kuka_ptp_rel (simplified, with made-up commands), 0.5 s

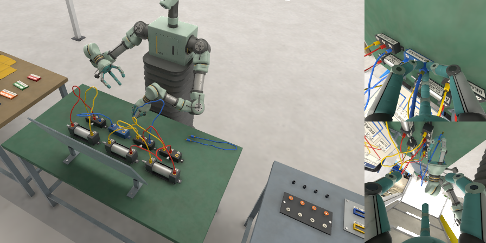R joints 38 37 -9 120 -118 105 36, 456 -133 317, 19 85 -49, -97 23 2, 98, tips 0 -62 147, 47 27 147, -47 27 147. L joints 40 19 -51 114 77 -107 55, 476 -15 104, 30 -44 -85, -63 58 -52, 9, tips 0 10 145, 11 -6 146, -13 -7 146. Torso joints 438. Base. Camera 1383 710 1234, -64 -28 -71, -45 89 6

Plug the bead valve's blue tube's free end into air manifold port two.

R: PTP_REL {A1 2.99, A2 13.73, A3 2.30, A4 -6.38, A5 2.75, A6 5.22, A7 -4.57}
R: GRIP(57.2)
R: SET_thumb({thumb_x 0.0, thumb_y 13.3, thumb_z 0.0})
R: SET_index({index_x -17.1, index_y -9.2, index_z -14.3})
R: SET_middle({middle_x 16.4, middle_y -9.1, middle_z -14.3})
L: PTP_REL {A1 7.65, A2 -13.93, A3 -3.09, A4 -25.24, A5 -8.02, A6 -1.42, A7 10.89}
L: GRIP(23.2)
